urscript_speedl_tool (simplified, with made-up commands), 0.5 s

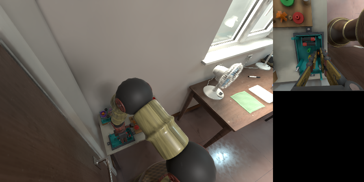R -95 931 341, 6 100 -4, 39 -6 -92, 13. Camera 976, 0 74 67, 100 0 0

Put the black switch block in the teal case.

speedl(in_tool([0.004, 0.006, 0.006, 0.10, -0.07, 0.00]), a=5)
rq_move(255)
